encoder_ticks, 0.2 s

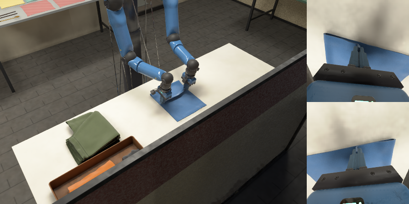R joints -12 9 85 2 -104 -77, 443 -127 33, -17 0 -99, -99 1 17, 3. L joints -17 9 85 3 -103 -73, 436 93 33, -17 0 -99, 99 -1 -17, 6. Torso joints 756. Base. Camera 1419 -946 1246, -57 44 -69, 61 79 0
1906,2148,3020,2071,867,1173,3,1852,2150,3016,2083,873,1221,6,756,0,0,2048

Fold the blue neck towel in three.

1910,2160,3006,2073,866,1170,21,1857,2160,3004,2085,874,1220,21,756,0,0,2048
